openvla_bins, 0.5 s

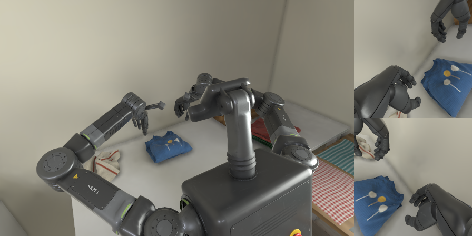R 30 -8 1012, 2 85 53, -78 -32 54, 30, tips 15 24 125, 21 70 125, 4 70 126, -12 70 122, -28 72 109. L -146 54 923, 5 83 56, 12 55 -83, 30, tips 15 -24 124, 21 -70 125, 4 -69 125, -12 -70 121, -28 -71 109. Base. Camera 675, -5 -86 -51

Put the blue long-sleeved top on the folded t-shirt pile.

165 142 87 140 131 143 81 128 128 128 128 128 128 128 128 128 128 128 128 128 128 128 140 147 82 142 121 127 80 128 128 128 128 128 128 128 128 128 128 128 128 128 128 128 128 128 128
